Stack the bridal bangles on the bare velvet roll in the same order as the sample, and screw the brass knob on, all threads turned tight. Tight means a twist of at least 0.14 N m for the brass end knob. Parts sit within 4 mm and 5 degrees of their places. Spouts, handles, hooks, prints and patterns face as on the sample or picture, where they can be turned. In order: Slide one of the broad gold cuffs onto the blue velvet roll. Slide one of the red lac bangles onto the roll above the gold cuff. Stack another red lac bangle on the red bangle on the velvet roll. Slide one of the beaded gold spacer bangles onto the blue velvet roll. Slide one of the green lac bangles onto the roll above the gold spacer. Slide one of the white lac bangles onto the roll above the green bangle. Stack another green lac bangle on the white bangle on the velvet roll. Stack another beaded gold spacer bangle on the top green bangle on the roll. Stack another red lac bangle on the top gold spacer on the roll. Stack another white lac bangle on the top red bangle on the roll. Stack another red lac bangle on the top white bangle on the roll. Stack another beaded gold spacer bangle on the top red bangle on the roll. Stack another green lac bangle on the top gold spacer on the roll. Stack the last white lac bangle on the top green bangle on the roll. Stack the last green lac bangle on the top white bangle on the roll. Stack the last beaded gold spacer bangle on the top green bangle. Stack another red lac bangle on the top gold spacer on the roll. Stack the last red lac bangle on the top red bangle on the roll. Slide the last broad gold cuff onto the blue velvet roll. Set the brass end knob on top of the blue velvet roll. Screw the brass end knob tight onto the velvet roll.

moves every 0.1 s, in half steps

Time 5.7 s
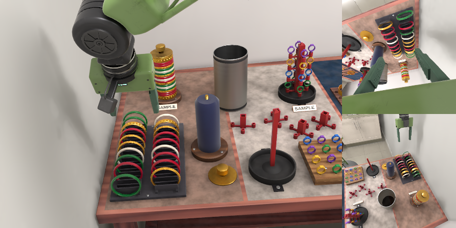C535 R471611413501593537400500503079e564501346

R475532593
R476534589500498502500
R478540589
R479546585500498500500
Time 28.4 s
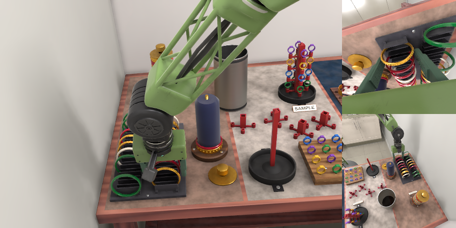C535 R483660413500596528400500501077e554517358

hold
hold
R500492500
R500480500500500500496
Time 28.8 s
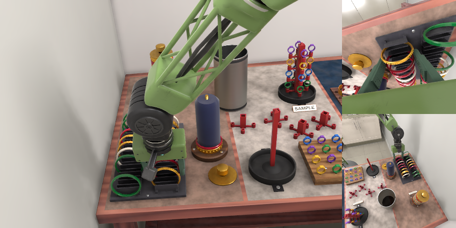C535 R483659414500596528400500501069e554517358

R500464500
R500450500
R500446500497504503500
R500450498492508506500
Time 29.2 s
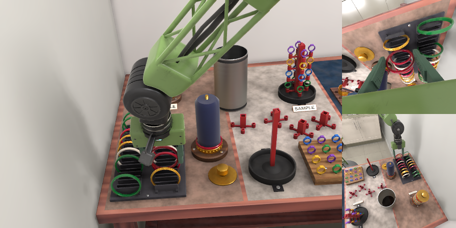C535 R483649413499597526400498503069e558511356

R498458500485512511500
R498458500477516517500
R499458498474520520500
R500458500472520522500
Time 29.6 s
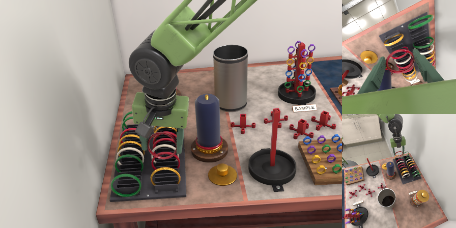C535 R482640413489599511402487517069e566506359

R501456502472520522500
R505456505472520520500
R505458505474520520500
R508460510474520520500
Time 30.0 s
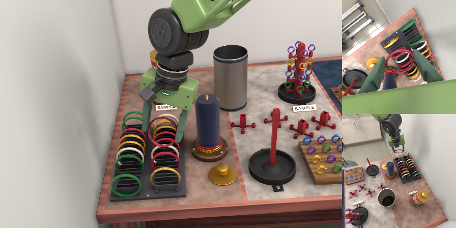C535 R483631414476597496408479533069e575501363

R513462514472520522500
R514466518472520522500
R518468521474520520500
R521470522474520520500
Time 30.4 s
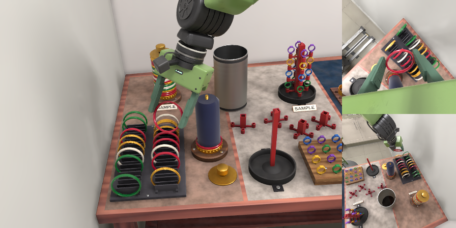C535 R486623418459590482418473551069e583498369

R523474524474520522500
R524480527472520522500
R526486527472520520500
R528488530474518520500
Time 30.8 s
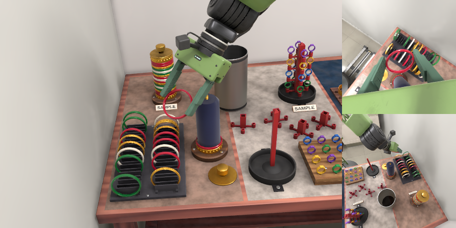C535 R491618423442577473432473568069e591497377

R528490530474518520500
R527494531474520520500
R527498531472520520500
R528498530472520522500
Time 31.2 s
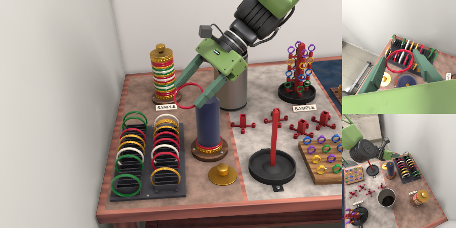C535 R498617431425559469449480584069e597499385

R530502530474520522500
R530504530474520520500
R527508531474520520500
R527510531474520520500
